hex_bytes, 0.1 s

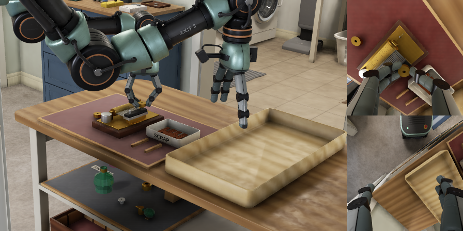R 139 436 1148, 0 100 0, -26 -1 97, 126, tips 0 -75 146, 12 74 147, -12 74 147. L -68 607 1622, 0 100 0, 100 0 2, 16, tips 0 17 145, 12 -15 147, -12 -17 146. Base. Camera 693, 1 37 93, 100 -4 0

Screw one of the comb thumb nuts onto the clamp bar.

8008008008008008000008008008008008008008008008008027FF812800800800FDA80080D8068007F0803800800800800800800
